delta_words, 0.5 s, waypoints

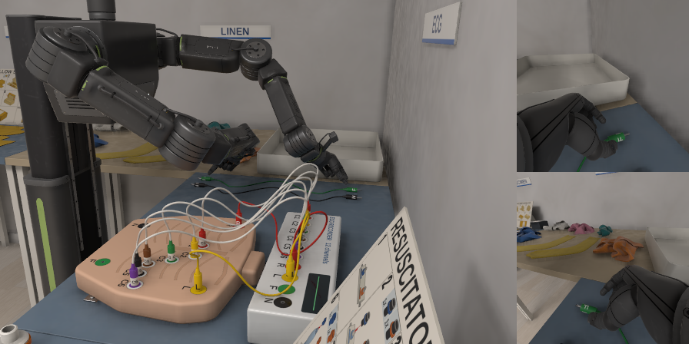R -138 393 1263, -64 75 15, 23 0 97, 20, tips 13 17 105, 12 62 105, 5 37 62, -8 34 55, -18 33 50. L 252 391 1176, 64 76 -14, -20 -1 -98, 19, tips 13 -17 104, 13 -61 105, 6 -36 63, -8 -34 56, -18 -33 50. Base. Camera 431, 0 30 95, 100 0 0

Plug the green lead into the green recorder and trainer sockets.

R left 9 down 28 away 3 ccw 1 close 13t500510500i501491500m500500500l500500500 L right 11 down 30 near 1 tipaway 1 cw 1 tipright 1 close 9t500494500i500508500m500500500r500500500l500500500 B500500500
